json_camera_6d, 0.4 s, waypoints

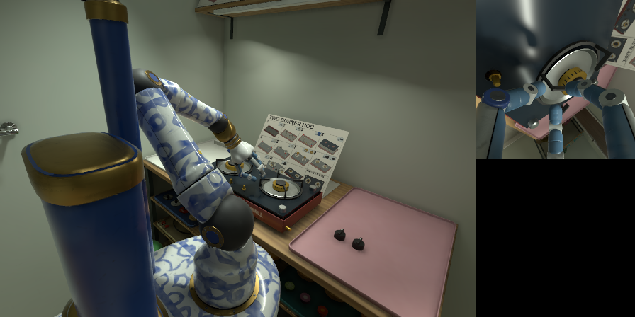R 77 61 902, 59 74 32, 81 -55 -21, 29, tips 0 -23 147, 19 11 146, -19 11 147. Base. Camera 527, 4 -92 -38
{"arm": {"position": [0.077, 0.061, 0.902], "rotation": [-0.022, -0.382, 0.924, 0.807, -0.552, -0.210], "gripper": 0.029, "thumb": [0.000, -0.023, 0.147], "index": [0.019, 0.011, 0.146], "middle": [-0.019, 0.011, 0.147]}, "base": [0.000, 0.000, 0.000]}

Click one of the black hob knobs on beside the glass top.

{"arm": {"position": [0.074, 0.045, 0.895], "rotation": [-0.020, -0.383, 0.924, 0.813, -0.543, -0.208], "gripper": 0.029, "thumb": [0.000, -0.022, 0.147], "index": [0.020, 0.011, 0.146], "middle": [-0.020, 0.011, 0.146]}, "base": [0.000, 0.000, 0.000]}
